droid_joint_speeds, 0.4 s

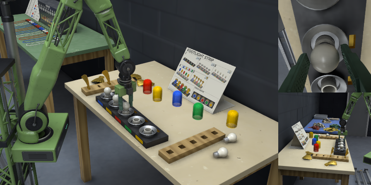R joints -19 20 141 -1 19 -111, 513 150 77, 0 -1 -100, 76 65 0, 55. Torso joints 547. Base. Camera 580 -1455 959, 0 90 -44, 100 0 0

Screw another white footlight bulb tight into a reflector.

[0.00, 0.00, 0.00, 0.00, 0.00, -0.01, 0.62, 0.000, 0.000, 0.000, 0.000]
